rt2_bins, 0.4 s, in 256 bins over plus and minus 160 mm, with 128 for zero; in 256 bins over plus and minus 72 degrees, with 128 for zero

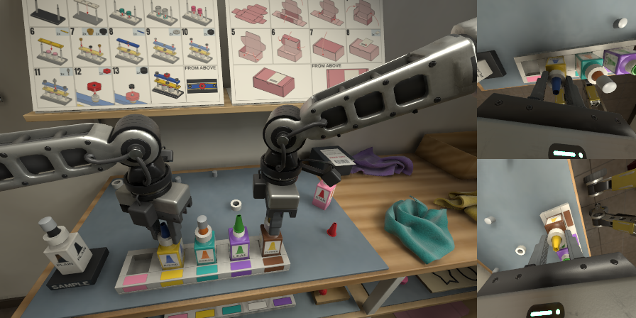R 396 -119 126, 1 0 -100, -99 13 -1, 33. L 395 97 121, 1 0 -100, -35 -93 0, 32. Base. Camera 129 -12 452, 84 -11 -53, -13 -99 0

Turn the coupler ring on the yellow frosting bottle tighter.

0 128 128 128 128 128 194 148 128 128 128 128 128 38 194 128 128 128
